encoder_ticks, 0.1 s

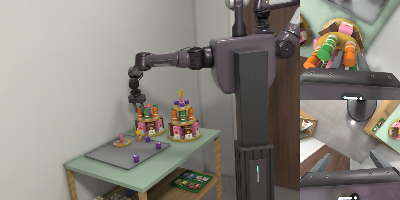R joints -5 144 36 117 -78 58 144, 375 -237 522, 0 0 -100, 0 100 0, 110. L joints 94 69 -117 62 -58 18 64, 512 569 166, 20 -8 -98, 38 92 0, 39. Torso joints 838. Base. Camera -1534 467 730, 97 1 -23, -1 -99 -10
1993,3684,2463,3374,1157,2704,3688,110,3115,2837,716,2748,1387,2249,2781,39,838,0,0,2048

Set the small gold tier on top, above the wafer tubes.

1993,3684,2463,3375,1157,2704,3689,110,3133,2846,720,2758,1366,2242,2775,39,838,0,0,2048
